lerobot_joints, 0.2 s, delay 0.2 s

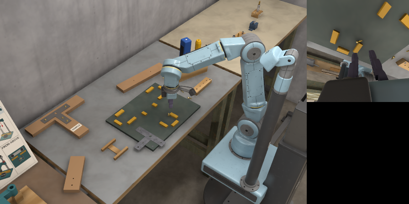R joints -3 8 42 107 -29 81 -20, 359 252 70, -1 -1 -100, 68 -73 0, 25. Torso joints 312. Base. Camera -307 1201 1107, 47 -58 -66, -77 -63 1
{"j1.pos": -2.9, "j2.pos": 7.7, "j3.pos": 41.6, "j4.pos": 106.6, "j5.pos": -28.7, "j6.pos": 81.2, "j7.pos": -19.6, "grip.pos": 35, "t1.pos": 311.5, "forward.pos": 0.0, "left.pos": 0.0, "turn_left.pos": 0.0}

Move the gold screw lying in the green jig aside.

{"j1.pos": -6.0, "j2.pos": 11.4, "j3.pos": 41.7, "j4.pos": 109.8, "j5.pos": -28.7, "j6.pos": 73.6, "j7.pos": -10.7, "grip.pos": 35, "t1.pos": 311.6, "forward.pos": 0.0, "left.pos": 0.0, "turn_left.pos": 0.0}
